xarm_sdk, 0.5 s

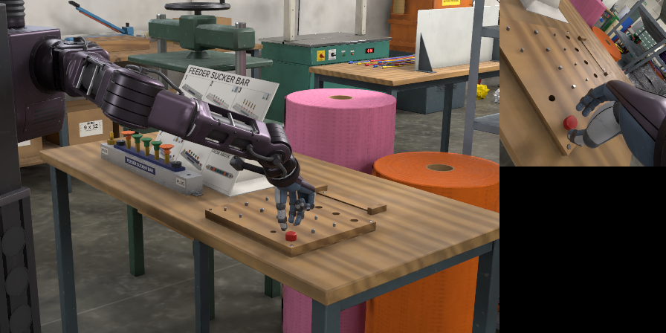R 181 -579 60, 0 0 -100, 100 -6 0, 30, tips 13 18 105, 20 61 105, 5 60 106, -8 34 55, -17 33 50. Base. Camera -1039 -1154 550, 85 46 -27, 48 -88 0
arm.set_servo_cartesian([181.5, -578.8, 59.8, -179.8, 0.1, 86.8])
arm.set_gripper_position(314)
arm.move_thumb(12.5, 18.1, 104.6)
arm.move_index(20.1, 60.5, 105.3)
arm.move_middle(5.3, 60.5, 105.6)
arm.move_ring(-8.1, 34.1, 55.3)
arm.move_little(-17.5, 33.1, 49.8)
base.move(0.0, 0.0, 0.0)

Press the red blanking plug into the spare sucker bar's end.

arm.set_servo_cartesian([184.1, -578.7, 60.6, -179.8, 0.2, 86.8])
arm.move_thumb(13.1, 19.0, 104.6)
arm.move_index(20.0, 60.1, 105.3)
arm.move_ring(-8.1, 34.1, 55.4)
arm.move_little(-17.3, 33.1, 49.8)
base.move(0.1, 0.1, 0.0)
